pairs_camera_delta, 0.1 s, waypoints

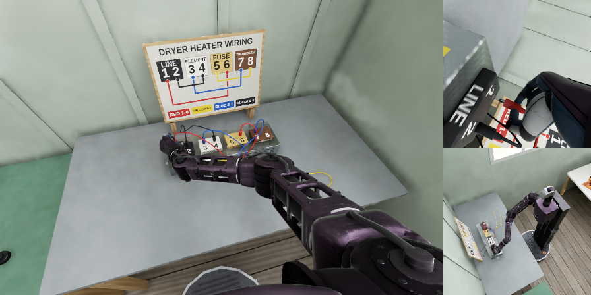R -177 -28 754, 15 -46 87, -98 -16 9, 3, tips 15 27 90, 15 48 92, 6 38 53, -8 36 47, -19 36 43. Base. Head -15 53. Camera 1523, 0 -60 -80

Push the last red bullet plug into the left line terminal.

position x=-1 y=+4 z=+4 rotation rx=+0.9 ry=+0.8 rz=-0.6 grip=-3 thumb thumb_x=+0 thumb_y=+5 thumb_z=-2 index index_x=+1 index_y=-7 index_z=-3 ring ring_x=+0 ring_y=-1 ring_z=+1 little little_x=+0 little_y=-1 little_z=+0 | base forward=+0 left=+1 turn_left=+0.0 | head pan=+0.2 tilt=-0.2
